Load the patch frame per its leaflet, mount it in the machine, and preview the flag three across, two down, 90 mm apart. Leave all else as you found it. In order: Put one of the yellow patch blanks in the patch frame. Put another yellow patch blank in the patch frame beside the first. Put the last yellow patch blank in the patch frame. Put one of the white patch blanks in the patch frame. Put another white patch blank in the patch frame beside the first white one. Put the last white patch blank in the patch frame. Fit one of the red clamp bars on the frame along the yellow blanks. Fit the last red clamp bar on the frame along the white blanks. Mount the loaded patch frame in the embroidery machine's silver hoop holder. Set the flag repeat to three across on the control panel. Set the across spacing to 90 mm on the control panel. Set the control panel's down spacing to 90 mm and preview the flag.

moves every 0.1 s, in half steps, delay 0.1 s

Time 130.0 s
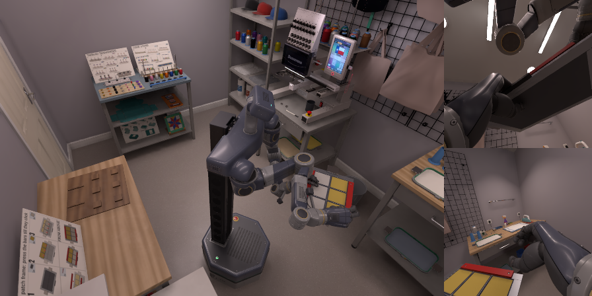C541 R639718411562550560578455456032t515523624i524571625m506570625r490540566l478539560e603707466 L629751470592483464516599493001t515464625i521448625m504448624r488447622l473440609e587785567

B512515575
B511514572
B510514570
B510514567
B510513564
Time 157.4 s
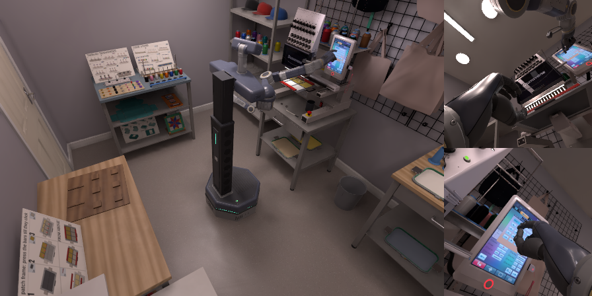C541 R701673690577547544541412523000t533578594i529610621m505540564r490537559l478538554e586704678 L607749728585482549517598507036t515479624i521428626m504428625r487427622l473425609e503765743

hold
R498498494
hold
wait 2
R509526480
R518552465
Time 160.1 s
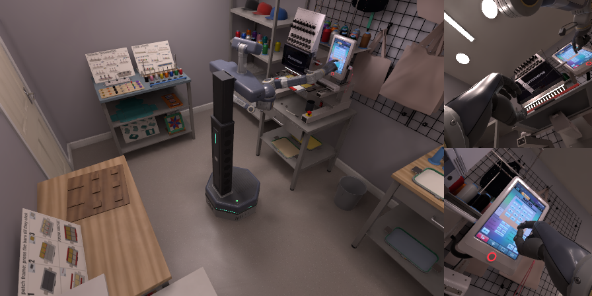C541 R705686683577547544541412523000t533578594i529610621m505540564r490537559l478538554e590714677 L607749728585482549517598507036t515479624i521428626m504428625r487427622l473425609e503765743

R507476512e508482498
R518492509e514492497
R502500498
R482502489
R476516507
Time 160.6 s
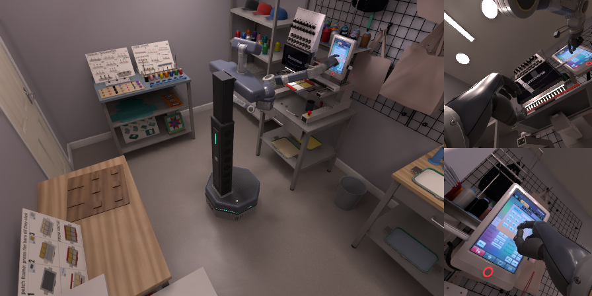C541 R705680686577547544541412523000t533578594i529610621m505540564r490537559l478538554e590710677 L607749728585482549517598507036t515479624i521428626m504428625r487427622l473425609e503765743

R477526527
R497518528
R513506515e508498498
R504500496
R485498485
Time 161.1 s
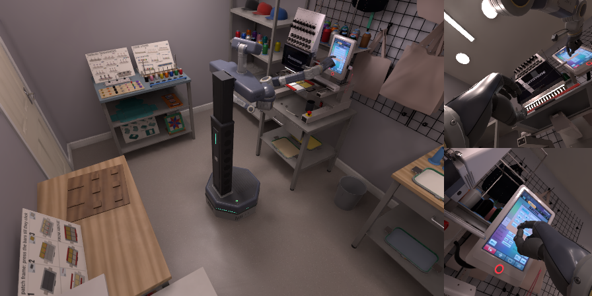C541 R703684691577547544541412523000t533578594i529610621m505540564r490537559l478538554e587713678 L607749728585482549517598507036t515479624i521428626m504428625r487427622l473425609e503765743

R484500489
hold
hold
hold
R509498480
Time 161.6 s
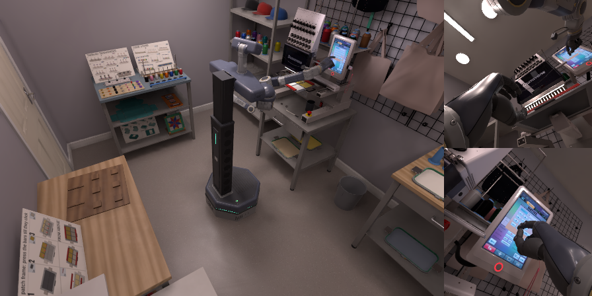C541 R701684690577547543541412523000t533578594i529610621m505540564r490537559l478538554e585713678 L607749728585482549517598507036t515479624i521428626m504428625r487427622l473425609e503765743

R518498463
R518498461
R515498471
R518498491e520496495
R520500505e514494497
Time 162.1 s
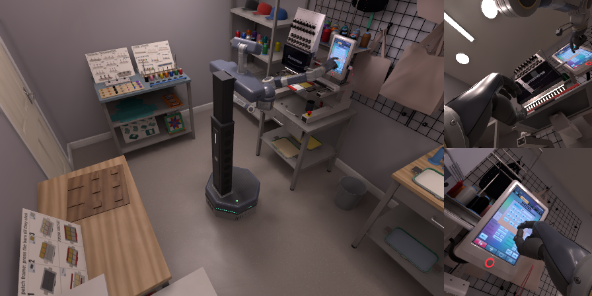C541 R705684683577547544541412523000t533578594i529610621m505540564r490537559l478538554e591713677 L607749728585482549517598507036t515479624i521428626m504428625r487427622l473425609e503765743

R502500498
R485504487
R491522478
R505542472
R513552469e518534491
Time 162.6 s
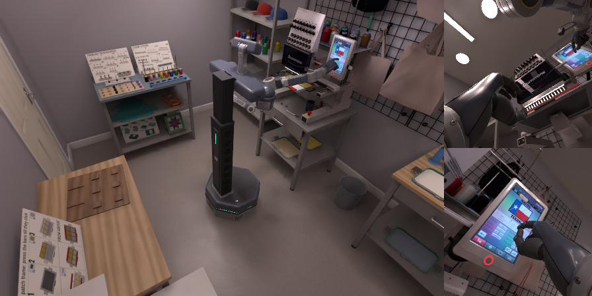C541 R706688681577547543541412523000t533578594i529610621m505540564r490537559l478538554e593717676 L607749728585482549517598507036t515479624i521428626m504428625r487427622l473425609e503765743

R515552469
R513542475
R511532482
R514516495
R518504507
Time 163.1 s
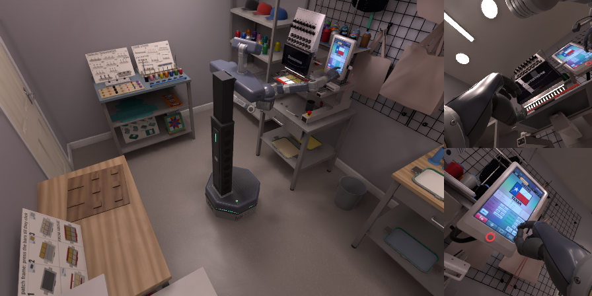C541 R710699675577547544541412523000t533578594i529610621m505540564r490537559l478538554e597724674 L607749728585482549517598507036t515479624i521428626m504428625r487427622l473425609e503765743

R502500500
R482494491e492494504
R476470505e481476511
R477444523e481458513
R476432533e479452513
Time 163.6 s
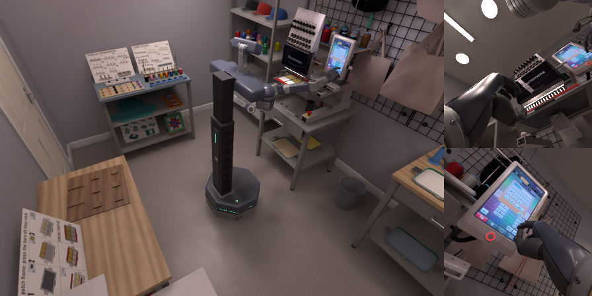C541 R709697676577547544541412523000t533578594i529610621m505540564r490537559l478538554e595722674 L607749728585482549517598507036t515479624i521428626m504428625r487427622l473425609e503765743

R477432531e479454511
R481442525e484458507
R489458520e486466505
R505476516
R515492513
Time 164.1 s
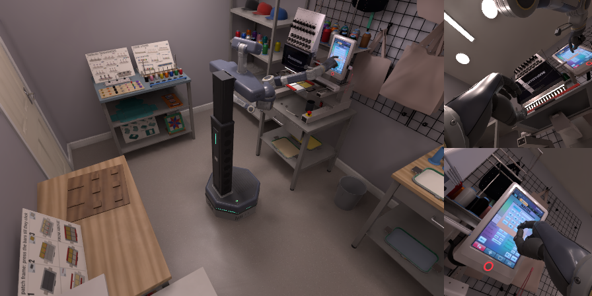C541 R704681685577547543541412523000t533578594i529610621m505540564r490537559l478538554e590710677 L607749728585482549517598507036t515479624i521428626m504428625r487427622l473425609e503765743

R502500498
R482502489
R476514507
R477526527
R497520526e490512502
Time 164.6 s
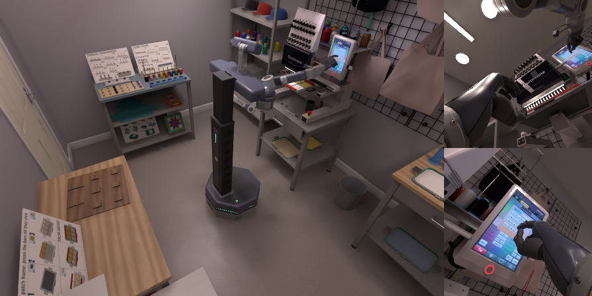C541 R703682688577547544541412523000t533578594i529610621m505540564r490537559l478538554e586713678 L607749728585482549517598507036t515479624i521428626m504428625r487427622l473425609e503765743

R513506515e508500498
R504498498e502496500
R485498485
R484500489
hold
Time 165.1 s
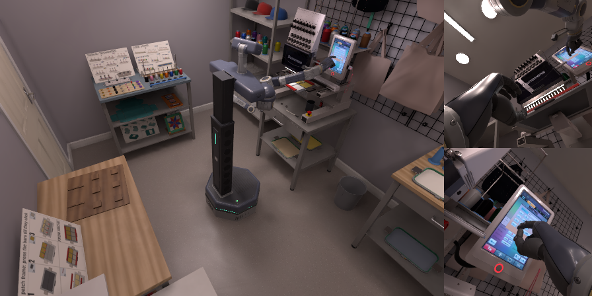C541 R702684690577547543541412523000t533578594i529610621m505540564r490537559l478538554e585713678 L607749728585482549517598507036t515479624i521428626m504428625r487427622l473425609e503765743

hold
hold
R509498478
R518498463
R518500461
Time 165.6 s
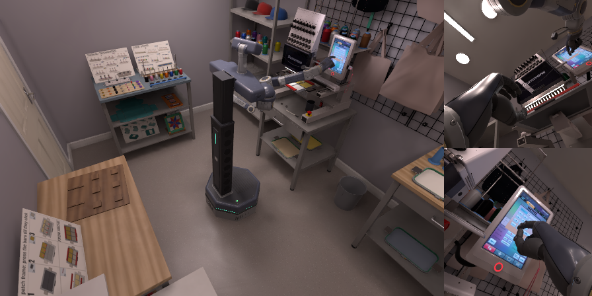C541 R702684688577547543541412523000t533578594i529610621m505540564r490537559l478538554e586713678 L607749728585482549517598507036t515479624i521428626m504428625r487427622l473425609e503765743

R515500471
R518498491e520494495
R520498505e514492497
R502498498
R483504487
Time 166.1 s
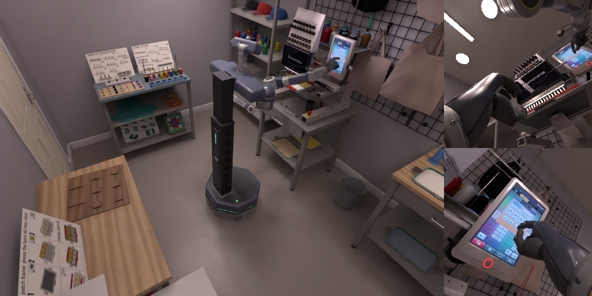C541 R708684684577547544541412523000t533578594i529610621m505540564r490537559l478538554e593712676 L607749728585482549517598507036t515479624i521428626m504428625r487427622l473425609e503765743

R487528487
R497552488
R505564488e500548494
R505564488e500546492
R502554490e498542492
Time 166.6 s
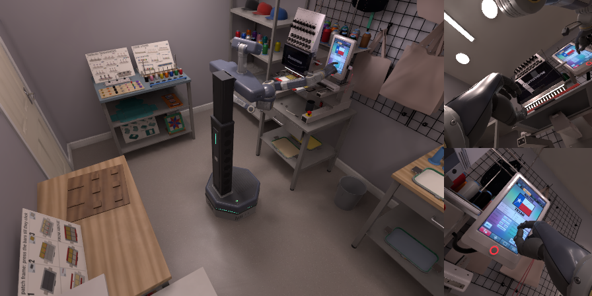C541 R706696681577547544541412523000t533578594i529610621m505540564r490537559l478538554e591723676 L607749728585482549517598507036t515479624i521428626m504428625r487427622l473425609e503765743

R504540492e502532492
R512522501e510516492
R518508507e514504495
R502498500e502498500
R485498487e494500502
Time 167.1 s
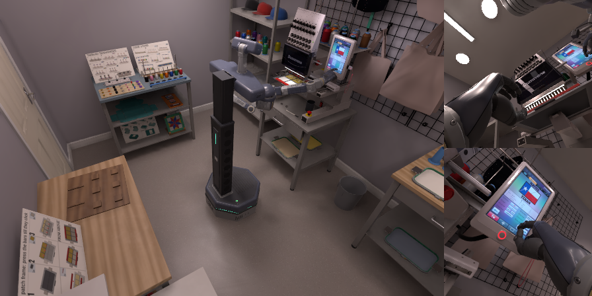C541 R709703681577547544541412523000t533578594i529610621m505540564r490537559l478538554e592728674 L607749728585482549517598507036t515479624i521428626m504428625r487427622l473425609e503765743

R484498489
hold
hold
hold
R485500481
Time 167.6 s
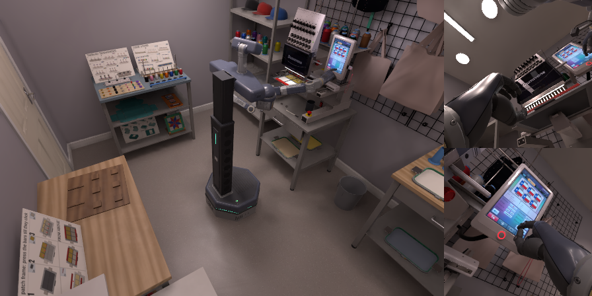C541 R707703680577547544541412523000t533578594i529610621m505540564r490537559l478538554e591728675 L607749728585482549517598507036t515479624i521428626m504428625r487427622l473425609e503765743

R468500464
R452498452e484508501
R444498445e480506503
R448498450e484506501
R460500458e492506500
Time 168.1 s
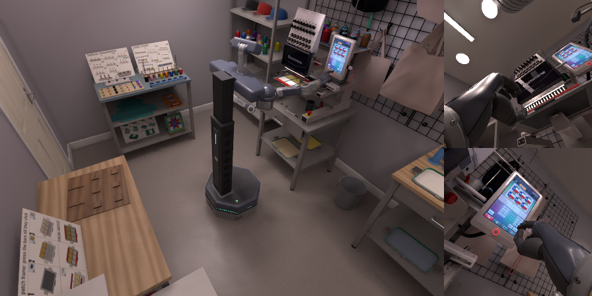C541 R694703668577547543541412523000t533578594i529610621m505540564r490537559l478538554e586730675 L607749728585482549517598507036t515479624i521428626m504428625r487427622l473425609e503765743

R471500469e496504500
R481500477e498502500
R489500487
R496500494
hold
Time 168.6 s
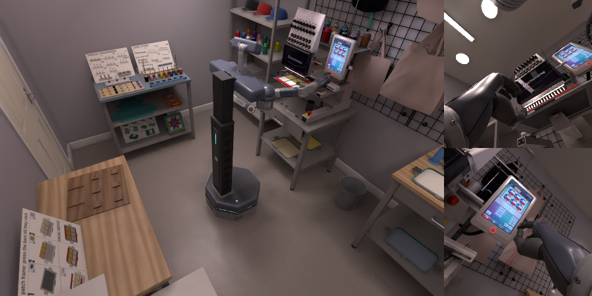C541 R690703664577547544541412523000t533578594i529610621m505540564r490537559l478538554e585731675 L607749728585482549517598507036t515479624i521428626m504428625r487427622l473425609e503765743

hold
hold
hold
hold
hold
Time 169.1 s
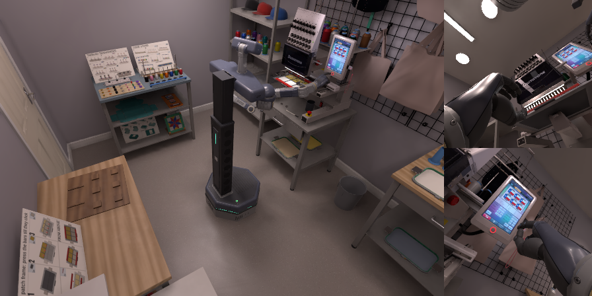C541 R690703664577547544541412523000t533578594i529610621m505540564r490537559l478538554e585731675 L607749728585482549517598507036t515479624i521428626m504428625r487427622l473425609e503765743

hold
hold
hold
hold
hold
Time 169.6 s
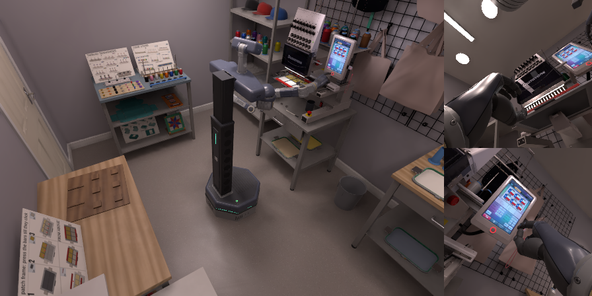C541 R690703664577547544541412523000t533578594i529610621m505540564r490537559l478538554e585731675 L607749728585482549517598507036t515479624i521428626m504428625r487427622l473425609e503765743

done
